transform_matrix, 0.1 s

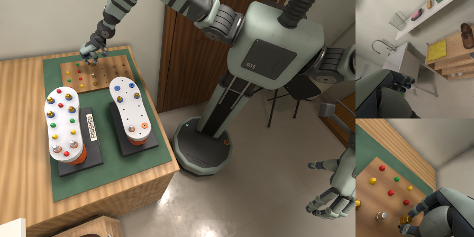R 254 -709 92, 0 0 -100, 43 -90 0, 5, tips 13 26 104, 14 50 105, 6 37 53, -8 35 48. L 545 135 380, 0 0 -100, -100 0 0, 81, tips 13 10 103, 18 -89 104, 3 -89 105, -11 -90 102. Base. Camera 750 -158 737, -53 -8 -84, -38 91 15
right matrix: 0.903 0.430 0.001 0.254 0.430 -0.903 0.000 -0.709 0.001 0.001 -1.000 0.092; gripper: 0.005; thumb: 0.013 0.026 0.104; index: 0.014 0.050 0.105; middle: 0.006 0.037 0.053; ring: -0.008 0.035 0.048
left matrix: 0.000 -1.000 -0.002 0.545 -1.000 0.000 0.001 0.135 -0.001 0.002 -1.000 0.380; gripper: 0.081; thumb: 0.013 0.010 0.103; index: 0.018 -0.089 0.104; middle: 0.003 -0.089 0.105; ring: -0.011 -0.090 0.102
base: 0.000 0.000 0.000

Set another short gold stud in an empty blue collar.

right matrix: 0.823 0.568 0.002 0.276 0.568 -0.823 0.000 -0.670 0.001 0.001 -1.000 0.121; gripper: 0.000; thumb: 0.014 0.033 0.102; index: 0.015 0.042 0.103; middle: 0.006 0.037 0.054; ring: -0.008 0.035 0.047
left matrix: 0.000 -1.000 -0.001 0.546 -1.000 0.000 0.000 0.135 0.000 0.001 -1.000 0.379
